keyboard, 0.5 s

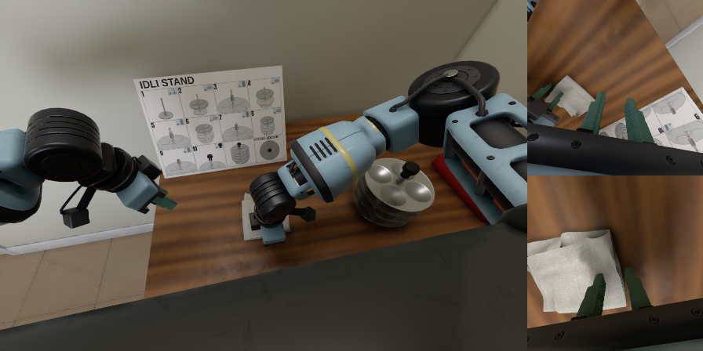R 12 538 210, -2 100 7, 19 7 -98, 30. L -213 389 226, 18 97 19, -71 -1 71, 29. Base. Camera 562, 0 80 60, 100 0 0

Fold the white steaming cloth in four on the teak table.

R> f5
